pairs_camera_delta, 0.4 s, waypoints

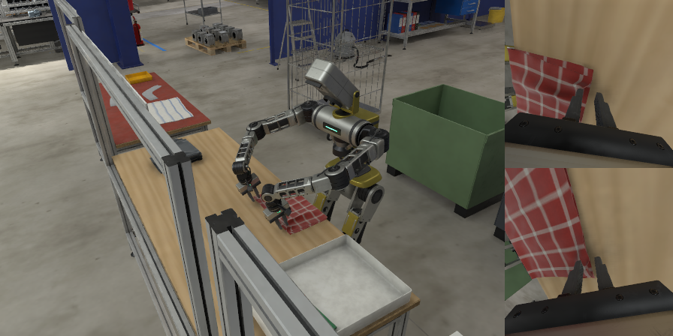R 14 147 1986, 35 71 60, -81 55 -18, 23. L 138 256 1787, 33 73 60, -82 53 -19, 23. Base. Camera 1977, -6 -86 -51

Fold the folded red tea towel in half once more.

R: position x=-6 y=-26 z=-23 rotation rx=-5.0 ry=-4.9 rz=+8.7 grip=-1 | L: position x=-10 y=-29 z=-18 rotation rx=-4.6 ry=-4.0 rz=+7.7 | base forward=+0 left=+0 turn_left=+0.0
